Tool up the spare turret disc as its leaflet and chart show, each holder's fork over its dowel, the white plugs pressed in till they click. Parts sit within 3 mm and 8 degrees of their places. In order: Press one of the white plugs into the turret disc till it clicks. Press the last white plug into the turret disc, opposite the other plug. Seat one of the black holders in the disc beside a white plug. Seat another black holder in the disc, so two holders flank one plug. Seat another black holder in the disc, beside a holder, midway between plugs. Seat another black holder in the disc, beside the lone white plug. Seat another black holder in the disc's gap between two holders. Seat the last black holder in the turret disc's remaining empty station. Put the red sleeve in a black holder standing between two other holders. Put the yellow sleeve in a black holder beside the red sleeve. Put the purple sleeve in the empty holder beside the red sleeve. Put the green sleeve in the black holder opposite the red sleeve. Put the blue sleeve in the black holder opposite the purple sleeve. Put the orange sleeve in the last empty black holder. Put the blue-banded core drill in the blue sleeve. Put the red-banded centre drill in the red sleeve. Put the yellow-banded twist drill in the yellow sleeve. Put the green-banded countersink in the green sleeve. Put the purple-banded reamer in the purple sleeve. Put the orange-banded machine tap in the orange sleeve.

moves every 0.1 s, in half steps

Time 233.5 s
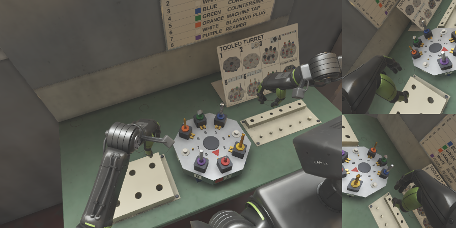C552 R567662390500600501423499564021t515529625i524565625m506564625r490540566l479539559e662626382 L466662352501600501483501401058t515490625i524417626m506417625r490460566l479460559e442644262

hold
hold
hold
hold
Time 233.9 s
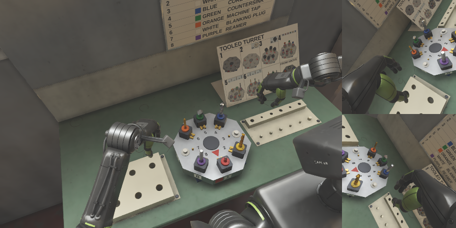C552 R567662390500600501423499564021t515529625i524565625m506564625r490540566l479539559e662626382 L466662352501600501483501401058t515490625i524417626m506417625r490460566l479460559e442644262

done
